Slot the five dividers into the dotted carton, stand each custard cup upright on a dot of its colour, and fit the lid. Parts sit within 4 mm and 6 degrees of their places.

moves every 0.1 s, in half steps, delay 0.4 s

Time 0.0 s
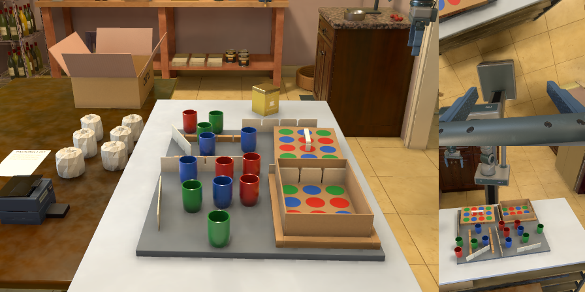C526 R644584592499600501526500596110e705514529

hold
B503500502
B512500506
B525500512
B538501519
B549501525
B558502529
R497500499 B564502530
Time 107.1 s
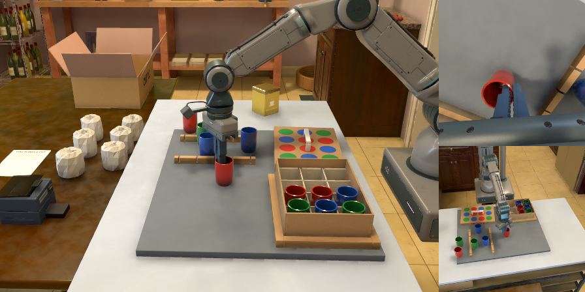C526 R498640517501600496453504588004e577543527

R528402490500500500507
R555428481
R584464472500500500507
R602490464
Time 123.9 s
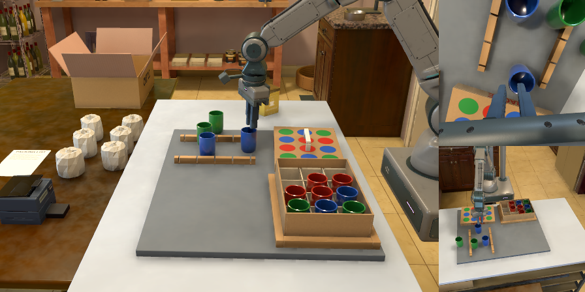C526 R521631557497600504465495593017e596529539

hold
R500500500
hold
R500500500500500500497
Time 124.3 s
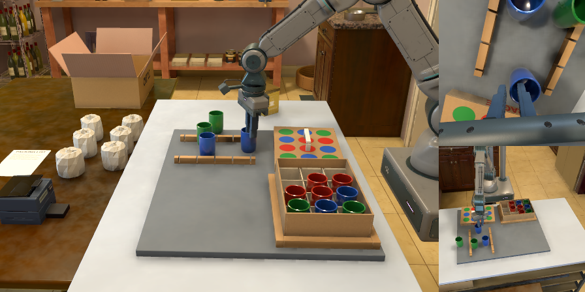C526 R521640557498600504465496593017e592531540

hold
R500500500500500500497
R500498500500500500497
R500498500500500500497
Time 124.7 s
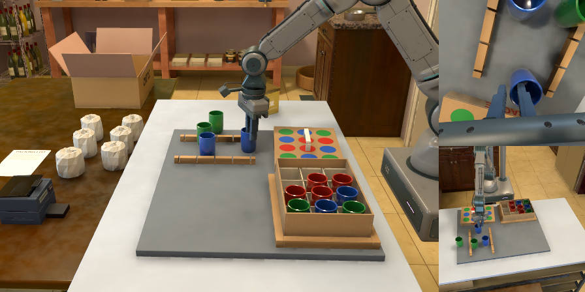C526 R521641557497600504465495593015e592531540

hold
R500500500500500500497
hold
R500498500
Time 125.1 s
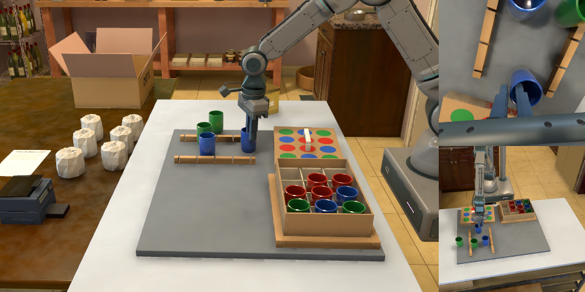C526 R521641557497600504465495593009e592531539

R500482500
R500458500
R500426500500498500500
R503404497500494500500
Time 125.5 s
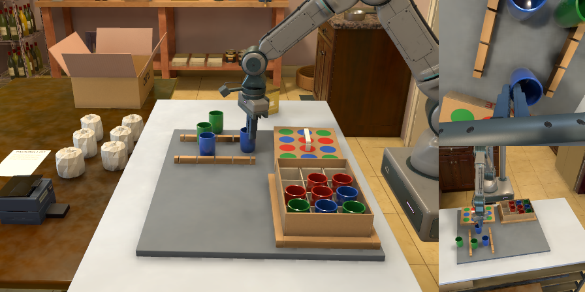C526 R521641557497600504465495593005e592531539

R507398480500488500500
R515412457500484500500
R526448426500484500500
R534482404500486500500
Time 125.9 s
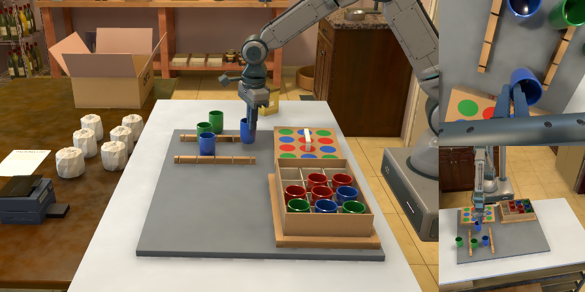C526 R521628557497600504463495593005e598527538

R538498393500486500500
R538500393500486500500
R538500393499486498500
R538500393499488498500
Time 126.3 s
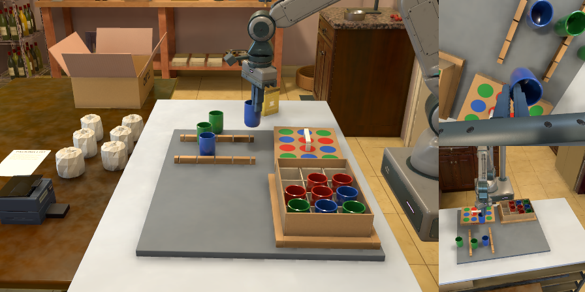C526 R525616546497600504454495589005e605523534

R537500391500486500500
R538500393500486500500
R538500393500486500500
R538502393499486498500
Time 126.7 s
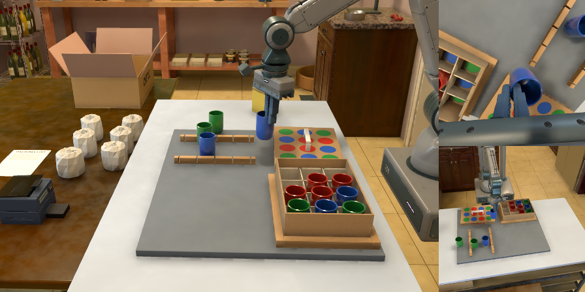C526 R532616524497600503446495584005e612519527

R536508398500486500500
R531516409500488500500
R522520434500492500500
R513520458499494498500
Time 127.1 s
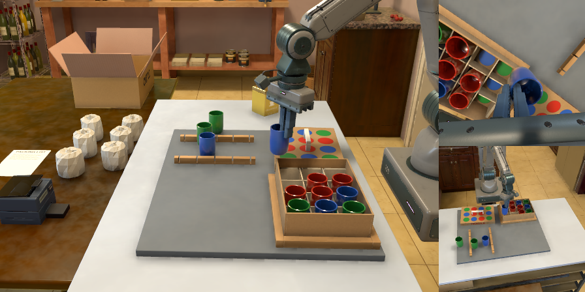C526 R539616502496600503438495578005e617517522

R506512482
R502504495
R500500500498500501500
hold
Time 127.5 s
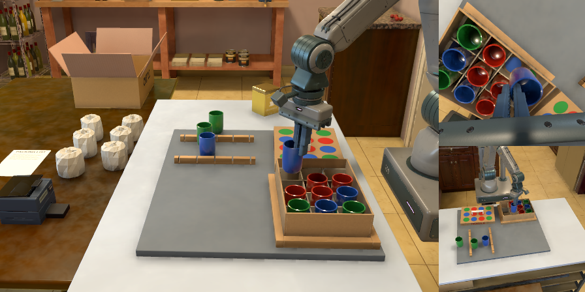C526 R545620485496600503432495573005e616518517

hold
R500516500
R501534502
R501556502
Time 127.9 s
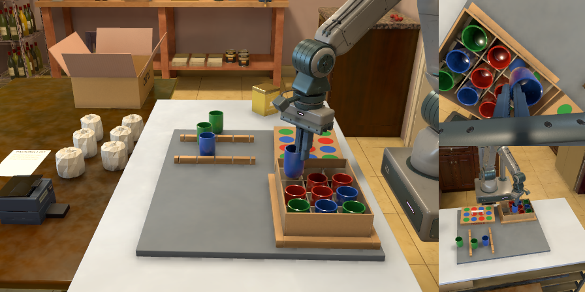C526 R545620484497600503432496573005e615518517

R500566500
R500566500
R500558500
R500540500
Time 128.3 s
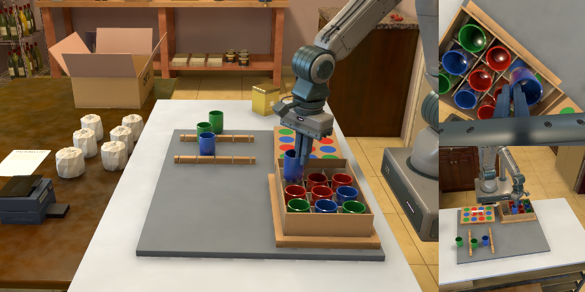C526 R545627484497600503432496573005e612519516

R500526500
R500512500
hold
hold
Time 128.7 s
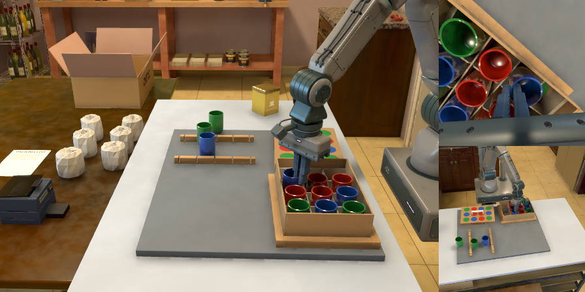C526 R545638484497600503432496573005e607522515

R500502500500500500512
hold
hold
hold
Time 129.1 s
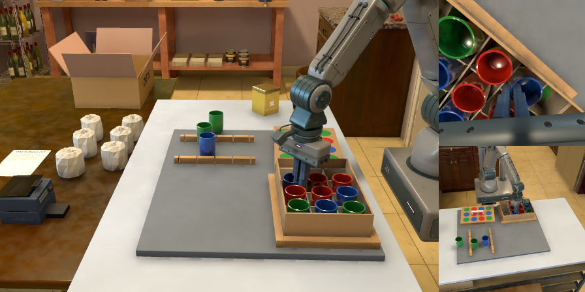C526 R545640484496600503432496573005e605523514

R501490502
R500472500
R493452509
R480438526500498500500
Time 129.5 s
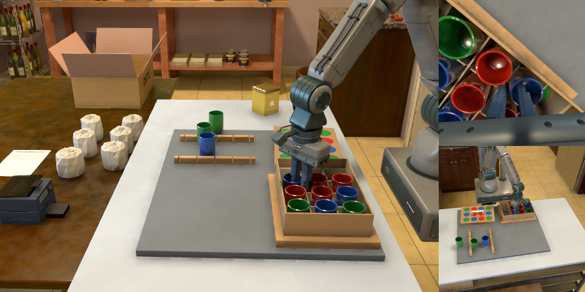C526 R545640484496600503432496573017e605523514

R465446551499496498500
R448470572499494498500
R437492587499492498500
R432500591497492499500
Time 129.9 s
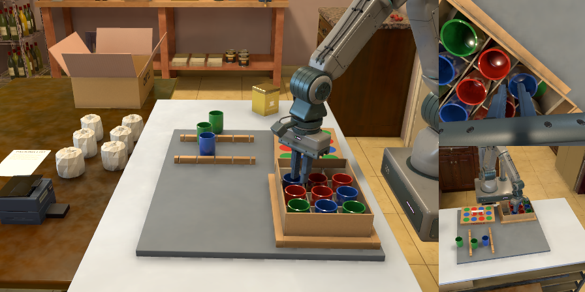C526 R544632486496600503431495573017e609521516

R434502592497492499500
R434500592499492498500
R434500592499492498500
R434500590499494498500
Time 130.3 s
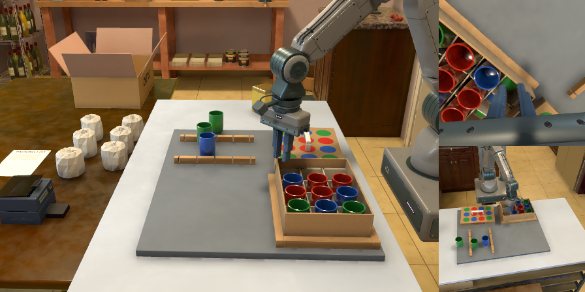C526 R532628502497600501428497569017e605522522

R434500590499494498500
R434500590499492498500
R434500592499492498500
R434500592500492500500
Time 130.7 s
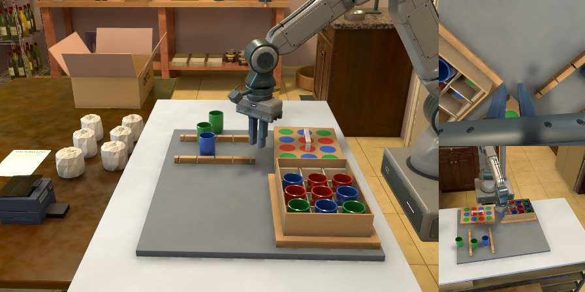C526 R519628521499600500424499565017e596527530

R434500590500492500500
R434500590497492499500
R434502590497494499500
R434502590500494500500
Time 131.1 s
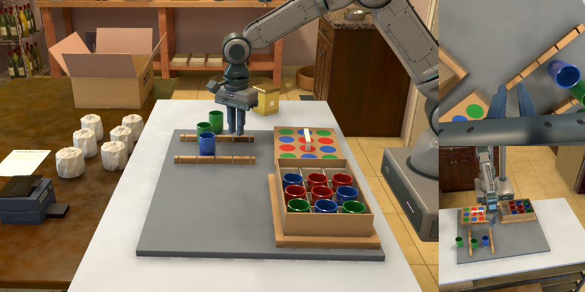C526 R506628540500600500421501561017e587535539

R437504587500492500500
R438510584499492498500
R449516571499494498500
R464518548500496500500
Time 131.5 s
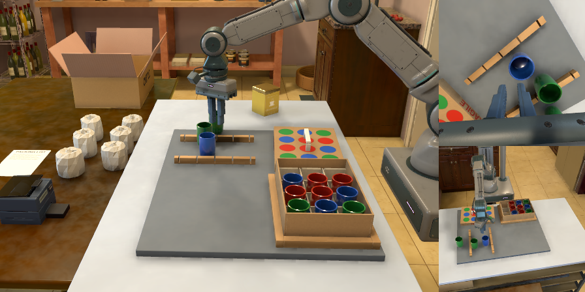C526 R494628557502600498418502558017e579544545

R481510523
R493504509
hold
hold
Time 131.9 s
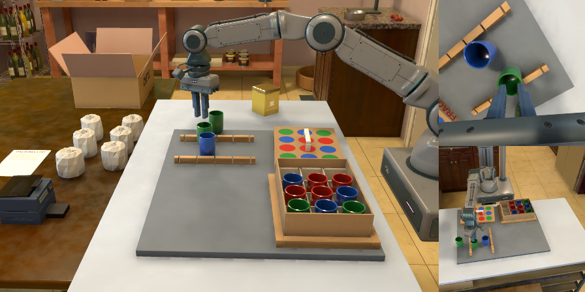C526 R483630573503600498416504553017e568563553

hold
R499520498
R498540501
R498550501
R498540501
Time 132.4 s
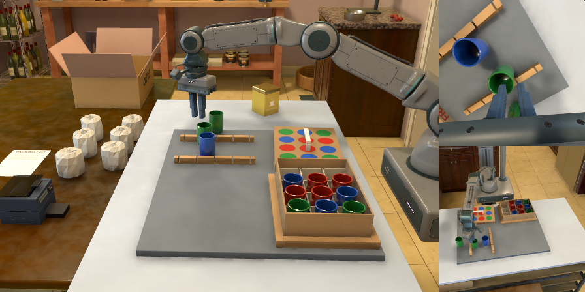C526 R482631575503600498415503553017e565569554

R502522499
R502508499
R500500500
hold
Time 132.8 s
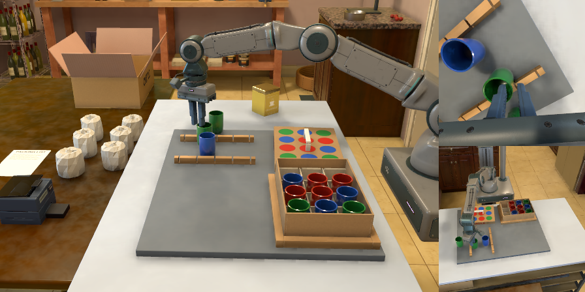C526 R481639575503600498415503553017e564571554

R500500500500500500497
hold
R500498500500500500497
hold
R500500500500500500497
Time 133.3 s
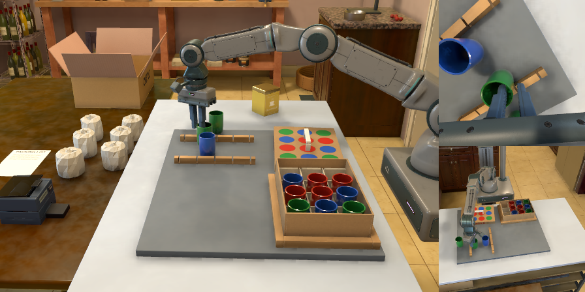C526 R481640575503600498415503553017e565571554

hold
R500500500500500500497
hold
R500496500
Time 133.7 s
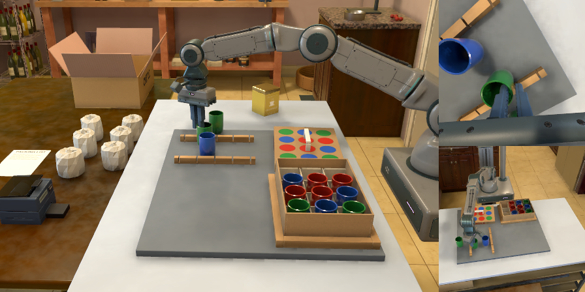C526 R481640575503600498415503553006e564571554

R500482500
R500458500
R502426499500500500507
R505404496
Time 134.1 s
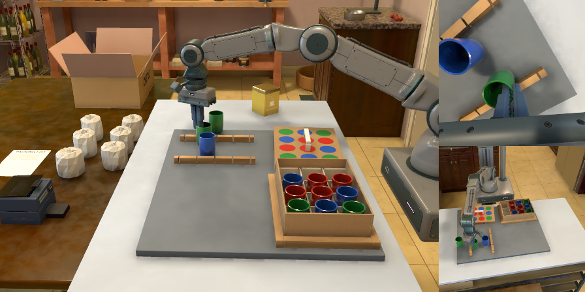C526 R481640575503600498415503553004e564571554

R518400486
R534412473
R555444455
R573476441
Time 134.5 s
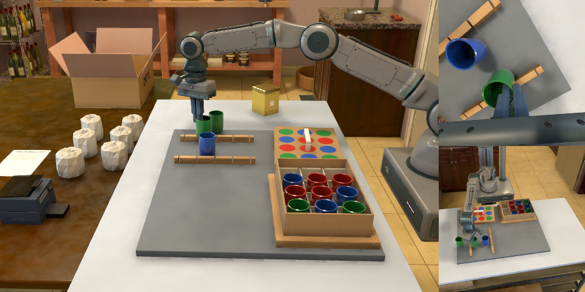C526 R482633575503600498415503553004e565569554

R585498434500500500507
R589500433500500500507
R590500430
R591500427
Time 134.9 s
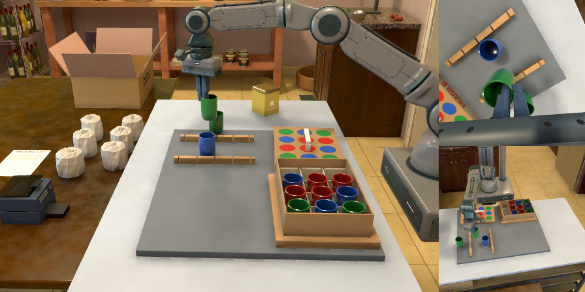C526 R488616570502600498415503553005e572555551

R591500427
R592500429
R590500430
R587500429
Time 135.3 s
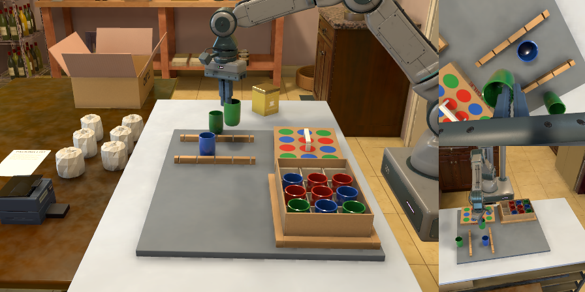C526 R507615554502600498415502553004e592532543

R587500429
R589500428
R590498430
R590498430
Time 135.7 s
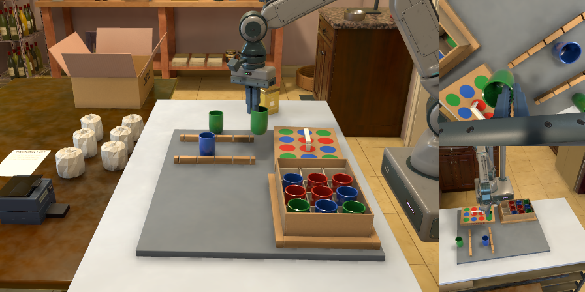C526 R523615541502600498415502553004e603524537

R588500431
R588500431
R584506432
R578516437499500498500
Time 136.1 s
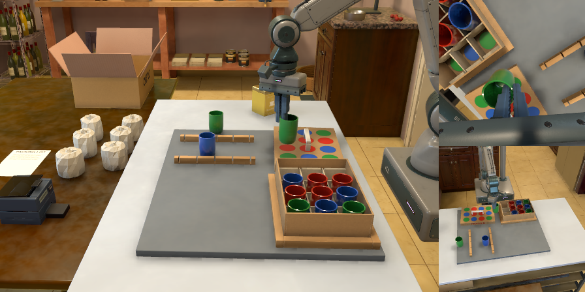C526 R541616526502600498415502553004e618517530

R559522454
R536522472
R518514486
hold
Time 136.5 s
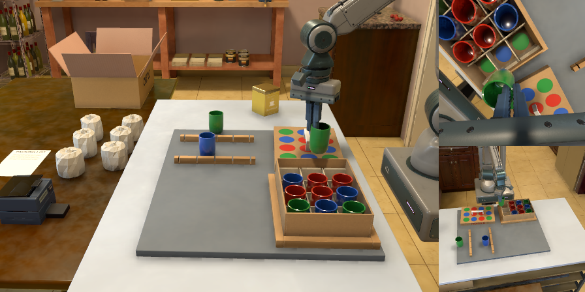C526 R559616512502600498415502553004e633513523

hold
hold
R498516501
R498536501
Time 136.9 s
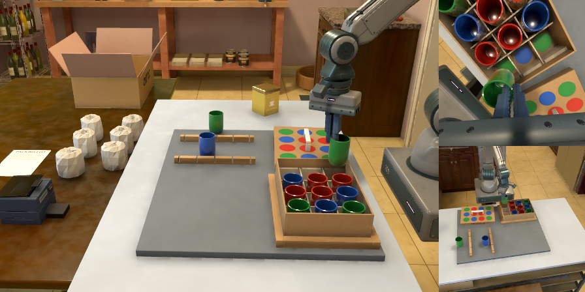C526 R567620504503600498415503553004e637513521

R498556501
R500566500
R503566501
R500556500
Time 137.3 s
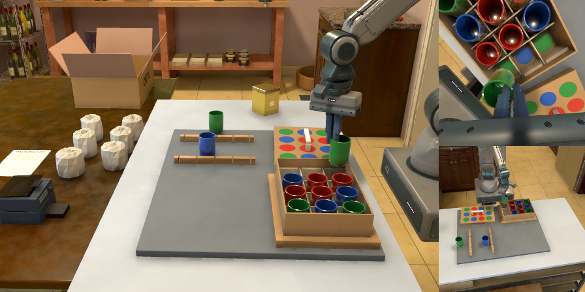C526 R567622504503600498415503553004e635513522

R500540500
R500526500
R500512500
R500504500
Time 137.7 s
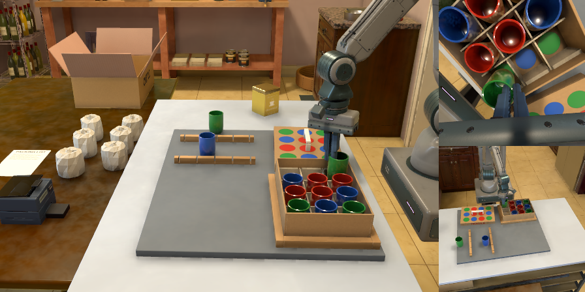C526 R567634504503600498415504553004e627515523

hold
hold
R500502500500500500513
hold
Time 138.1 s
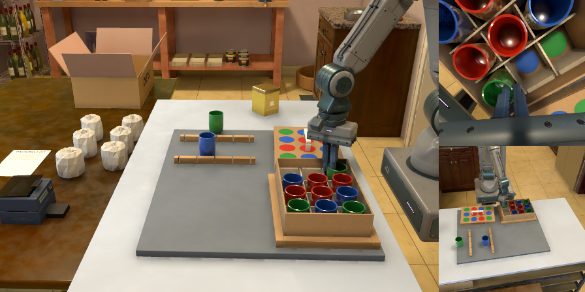C526 R567640504503600498415504553004e622516524

hold
hold
R500490500
R500472500
R490452506
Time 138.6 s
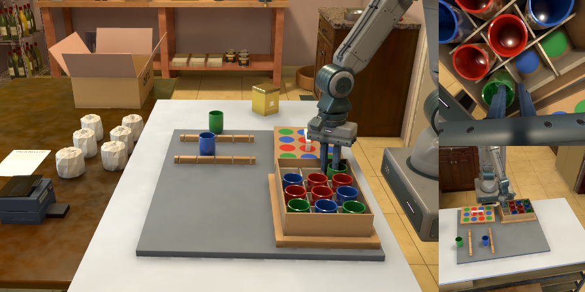C526 R567640504503600498415504553017e621516524

R473438518501500502500
R448448532
R423472545501500502500
R408494554501500502500
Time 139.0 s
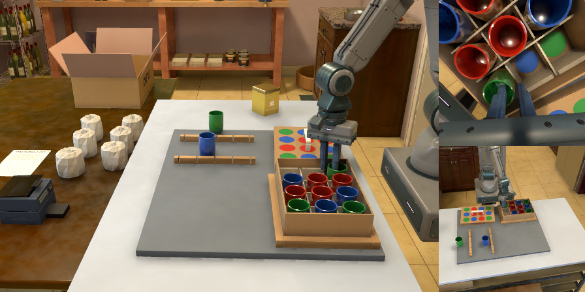C526 R567637504503600498415504553017e626515523

R401502559e430522534
R403500558503500503500e430526536
R403500558
R404500555502500504500
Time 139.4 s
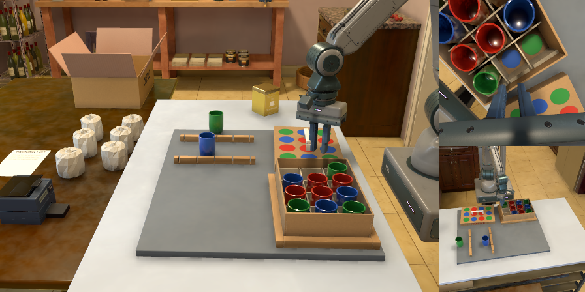C526 R555628512501600498415502553017e621516526

R405502557502500504500
R403500558502500506500
R403500558
R403500558502500504500
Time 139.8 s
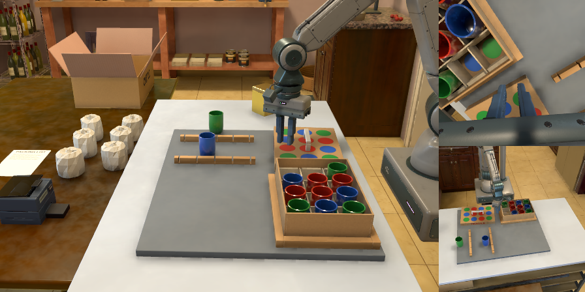C526 R536628524501600499415501553017e607522533

R405500557502500504500
R406504554503500503500
R410512550503500503500
R426516542502500504500
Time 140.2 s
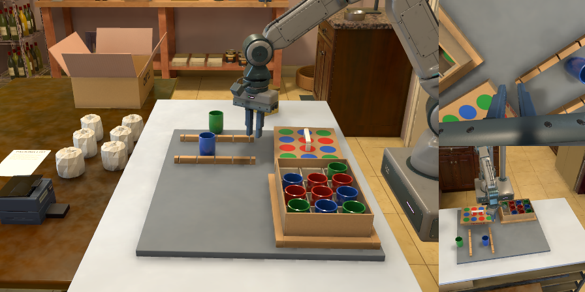C526 R519628534498600500415498553017e597528538

R452516531
R475510517
hold
R497502499
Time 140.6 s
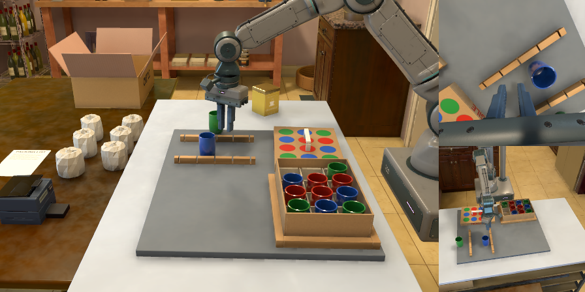C526 R500629545497600502415497553017e584539543

hold
R500500500
R500510500
R500530500
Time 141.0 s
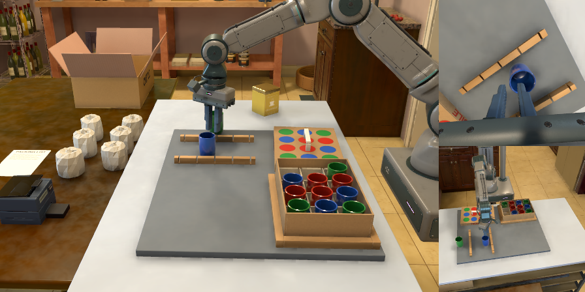C526 R493631550496600502415496553017e579545544

R502544499
R499546498
R499532498
R500516500
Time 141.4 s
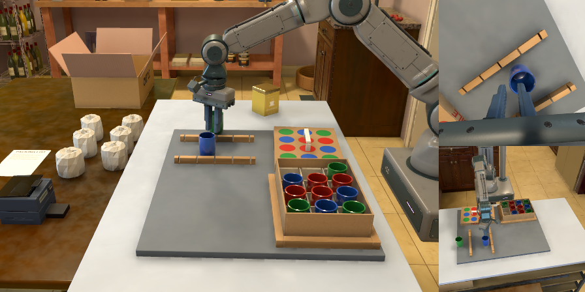C526 R493632550496600502415495553017e578545544

hold
hold
hold
R500500500500500500497
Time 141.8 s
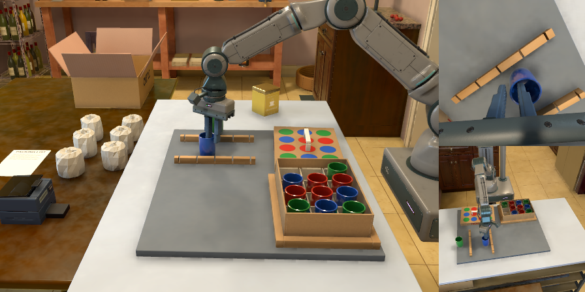C526 R493640550496600502415495553017e576548545

hold
R500500500500500500497
hold
R500500500500500500497
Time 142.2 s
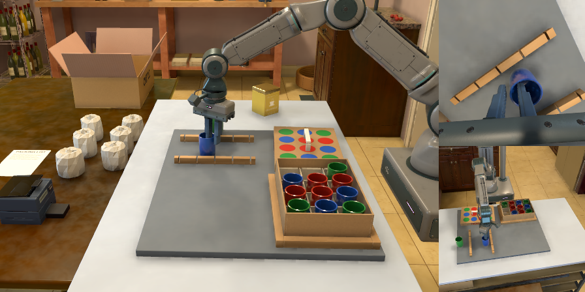C526 R493641550496600502415495553014e576548545

hold
R500500500500500500497
hold
hold
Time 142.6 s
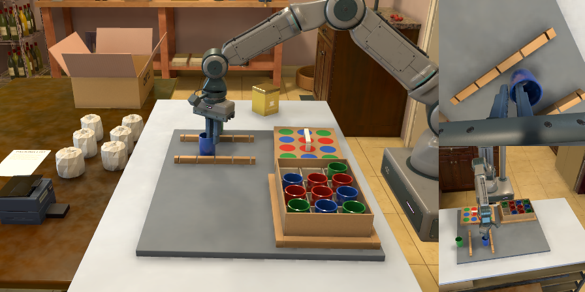C526 R493641550496600502415495553007e576548545

hold
R500490500
R500472500500500500507
R500444500
R502414499500502500500
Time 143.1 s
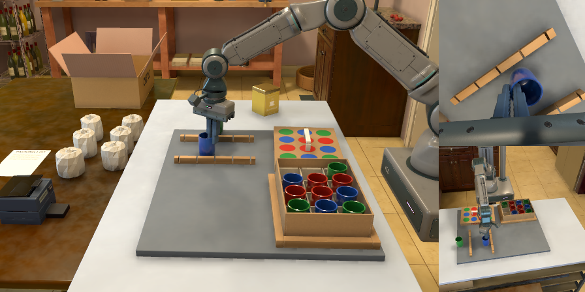C526 R493641550496600502415495553005e576548545

R508400494500506500500
R522402484500508500500
R544426466500508500500
R569462447500508500500
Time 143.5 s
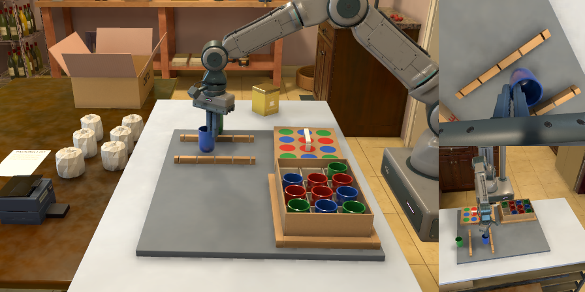C526 R493633550496600502415495553005e578546545

R584488437500510500500
R590500434500510500500
R590500434499508498500
R592500436499508498500
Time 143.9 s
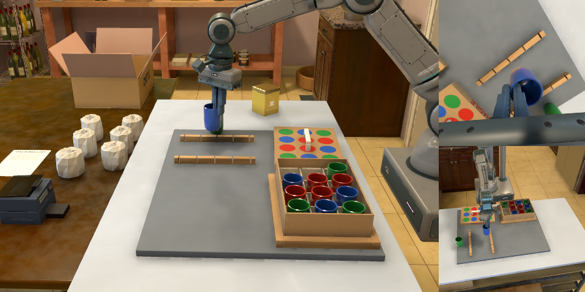C526 R501616543495600502419495558005e589534540

R590500434499508498500
R590500434500508500500
R590500434500508500500
R590498434500508500500
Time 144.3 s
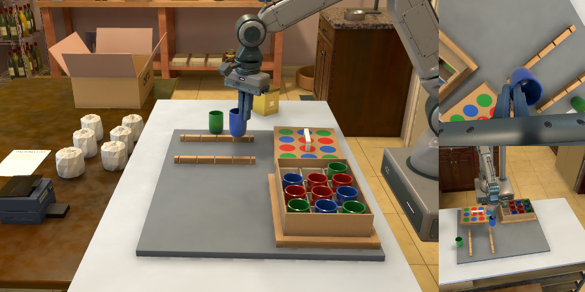C526 R519616530496600502422495563005e603524533

R590498434499508498500
R588500435499508498500
R587506438499508498500
R581514440500508500500
